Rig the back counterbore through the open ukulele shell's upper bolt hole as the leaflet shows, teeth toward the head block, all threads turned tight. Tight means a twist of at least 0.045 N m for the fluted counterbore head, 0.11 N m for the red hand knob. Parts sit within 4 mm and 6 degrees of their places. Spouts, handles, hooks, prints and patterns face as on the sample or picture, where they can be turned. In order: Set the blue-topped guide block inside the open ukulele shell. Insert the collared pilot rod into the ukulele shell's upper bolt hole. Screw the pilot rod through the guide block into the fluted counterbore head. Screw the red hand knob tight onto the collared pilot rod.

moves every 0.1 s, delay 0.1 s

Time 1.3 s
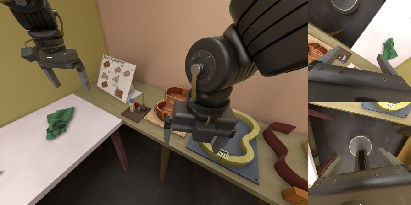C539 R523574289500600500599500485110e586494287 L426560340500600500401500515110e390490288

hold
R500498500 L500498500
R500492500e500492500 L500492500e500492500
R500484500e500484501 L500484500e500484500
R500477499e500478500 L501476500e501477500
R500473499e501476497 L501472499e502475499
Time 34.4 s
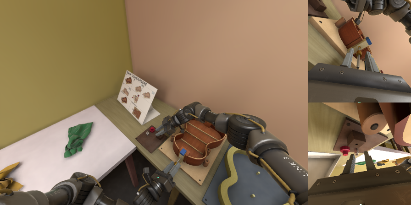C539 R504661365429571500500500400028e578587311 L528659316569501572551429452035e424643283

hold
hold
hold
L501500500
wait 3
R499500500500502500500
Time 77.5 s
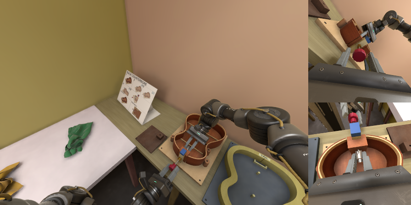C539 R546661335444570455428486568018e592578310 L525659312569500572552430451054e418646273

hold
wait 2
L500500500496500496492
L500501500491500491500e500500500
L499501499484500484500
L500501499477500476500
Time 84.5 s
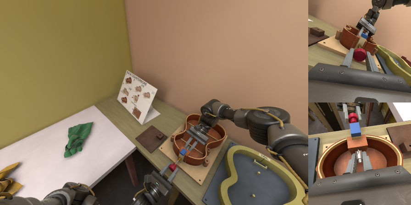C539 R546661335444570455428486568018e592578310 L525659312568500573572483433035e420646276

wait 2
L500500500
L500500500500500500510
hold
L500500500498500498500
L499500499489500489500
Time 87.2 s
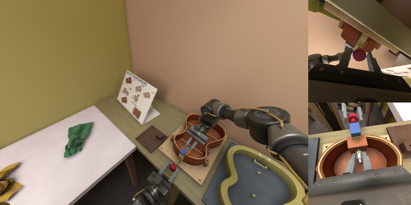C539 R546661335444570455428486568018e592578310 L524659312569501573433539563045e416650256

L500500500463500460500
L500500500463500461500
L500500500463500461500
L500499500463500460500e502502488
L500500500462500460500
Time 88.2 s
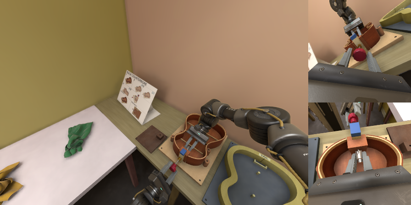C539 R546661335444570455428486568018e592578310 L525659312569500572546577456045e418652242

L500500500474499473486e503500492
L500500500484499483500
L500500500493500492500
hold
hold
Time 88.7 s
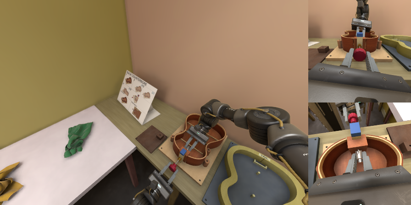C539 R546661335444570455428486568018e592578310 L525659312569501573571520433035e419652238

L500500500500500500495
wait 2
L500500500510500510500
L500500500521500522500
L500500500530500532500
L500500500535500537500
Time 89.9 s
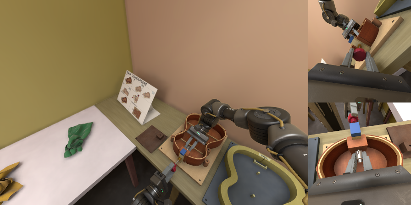C539 R546661335444570455428486568018e592578310 L525659312568501573514598486035e417652246

L500500500538501541500
L500500500538500541500
L500500500538500541500e498498515
L500500500538501541500
L500500500538501541500
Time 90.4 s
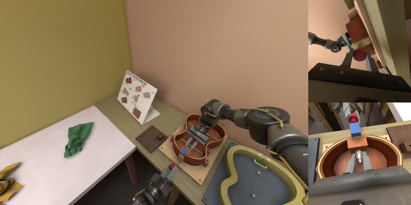C539 R546661335444570455428486568018e592578310 L525659312568500573447569550035e416651254

L500500500538500541500
L500500500538500541500e501498514
L500500500538500541500
L500500500538500540500
L500500500538500541500e502497513
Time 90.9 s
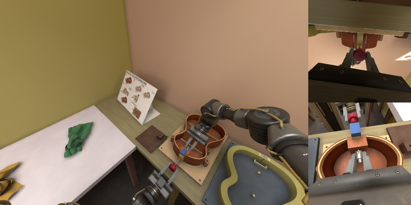C539 R546661335444570455428486568018e592578310 L524659312569500573430475567035e416649261

L500500500538500541500
L500500500538500540500
L500500500538500540500
L500500500538500541500e503497513
L500500500538500541500
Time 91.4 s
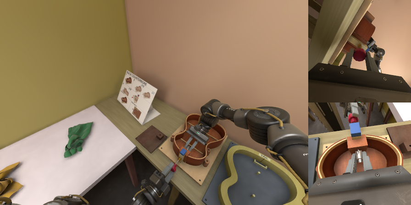C539 R546661335444570455428486568018e592578310 L525659312569500573478405521035e417648267

L500500500539500541500
L500500500538500540500e504497511
L500500500538500540500
L500500500538500541500
L500500500538500541500e504497511
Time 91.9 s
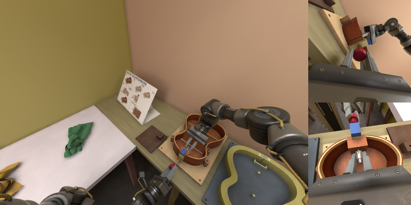C539 R546661335444570455428486568018e592578310 L525659312569501573541418461035e418646273

L500500500538500540500
L500500500533500535500
L500500499526500527500
L499500499516500516500
L499500500506500506500
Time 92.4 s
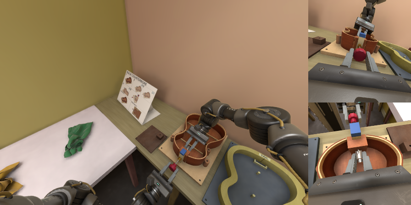C539 R546661335444570455428486568018e592578310 L525659312569501573573502431035e420645277

hold
L500500500500500500500
hold
L500500499500500500510
hold
L500500499498500498500
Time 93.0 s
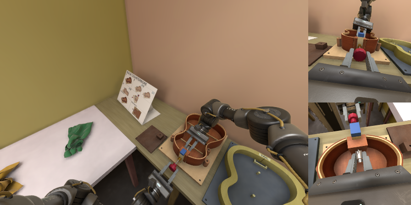C539 R546661335444570455428486568018e592578310 L525659312569501573572510432035e420645278

L499500500490500490500e500499501
L500500500482500480500
L500500500474500472500
L500500500468500466500
L499500500465500464500e496503492
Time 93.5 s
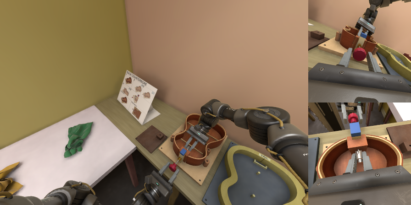C539 R546661335444570455428486568018e592578310 L525659312569500573570475433045e420645276

L500499500465500463500
L500500500465500463500
L500500500465499463500
L500500500465500464500e498502491
L500499500465500464500
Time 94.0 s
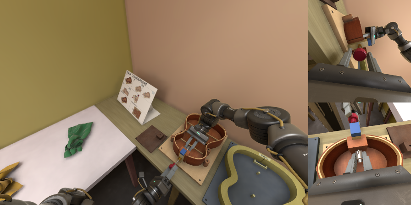C539 R546661335444570455428486568018e592578310 L524659312569500573529408473045e418647271

L500500500465500463500
L500501500465500463500e499503490
L500500500465499463500
L499500500465499463500
L500500499466500463500e498502491
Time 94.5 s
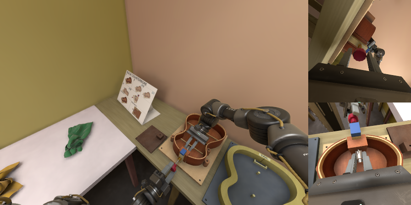C539 R546661335444570455428486568018e592578310 L525659312569501573465413534045e417648266

L500500500467500464500
L500500501470500469500
L500500500475500475486
L500499499485500484500
L500499500493500492500
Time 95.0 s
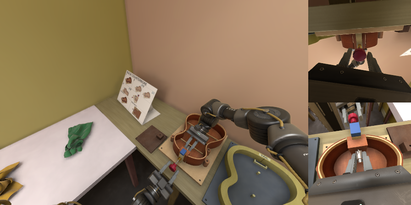C539 R546661335444570455428486568018e592578310 L525659312569501573431470566045e416650260

hold
hold
L500500500501500500495
hold
hold
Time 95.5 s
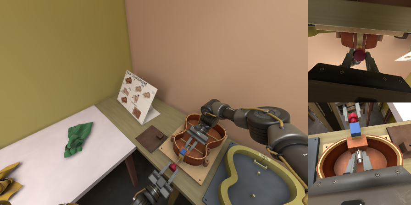C539 R546661335444570455428486568018e592578310 L525659312569501573428485568035e416650260

L500499499509500510500
L500499499519500520500e500498510
L500500500528501529500
L500500500533501534500
L500500500535501537500
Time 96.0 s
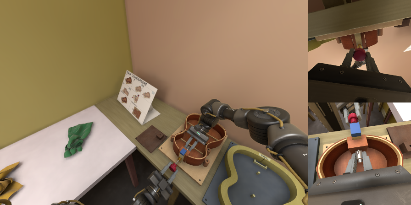C539 R546661335444570455428486568018e592578310 L525659312568501573436452560035e416649263

L500500499535501537500
L500500499535501537500e502496513
L500500499536501538500
L500500500536501538500
L500500500536501538500
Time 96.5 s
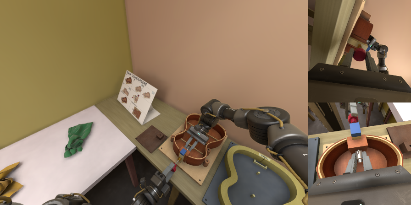C539 R546661335444570455428486568018e592578310 L524659312568500573490401510035e417648268

L500500499535501538500e503497513
L500500499535500538500
L500501500537500539500
L500501500536500539500
L500500500537500539500e504496512
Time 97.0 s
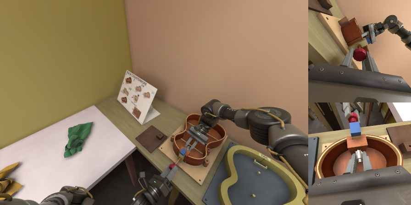C539 R546661335444570456428484568017e593578310 L525659312569500573551429452036e418646273

L500500500535500537500
L500500500526500527500
L500500500515500516500
L499500500509500510500
L500500499508500509500
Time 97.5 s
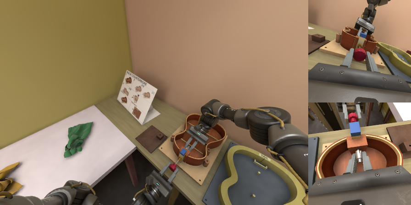C539 R546661335444570456428485568017e593578310 L525659312569500573573492432035e420645277

L500500500509500510500
L499500500509500509500
L499500500506501507500
hold
hold
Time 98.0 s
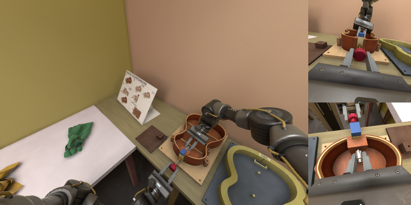C539 R546661335443570456428484568017e594578310 L524659312569501573572509432035e420645278

R501499499498500498517 L500500499502500502521
hold
hold
hold
hold
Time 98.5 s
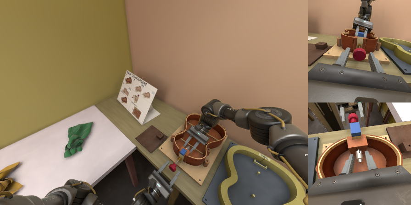C539 R546661335443570456428485568034e593578310 L525659312569501573572511432056e420645278

hold
hold
R500496500 L498499498
R500491501 L494499494
R502483501 L489500489e494499498
